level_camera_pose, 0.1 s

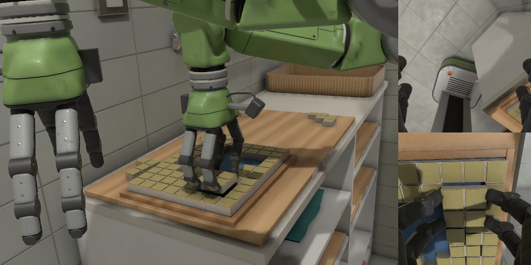R 7 266 578, 0 100 0, -54 0 -84, 46, tips 19 -31 146, 18 31 146, -18 31 146, -18 -31 146. L -144 162 347, 0 100 0, -14 0 99, 126, tips 18 74 147, 18 -74 147, -18 -74 147, -18 74 147. Base. Camera 330, -2 31 95, 100 8 0
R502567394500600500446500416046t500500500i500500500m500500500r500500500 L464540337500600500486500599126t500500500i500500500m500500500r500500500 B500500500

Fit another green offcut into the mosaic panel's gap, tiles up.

R502567394500600500446500416031t500515496i500478494m500479494r500521494
